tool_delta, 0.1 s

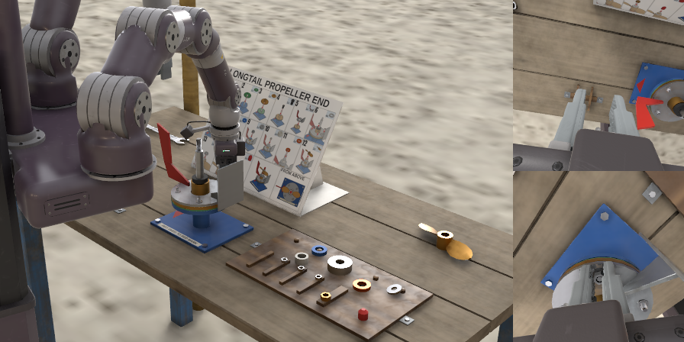R -74 837 1735, 0 100 0, 10 0 -100, 14. L -243 638 1974, 0 100 0, 71 0 -71, 30. Base. Camera 945, 0 42 91, 100 0 0

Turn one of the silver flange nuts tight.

R500503500500500561486 L500500500 B500500500
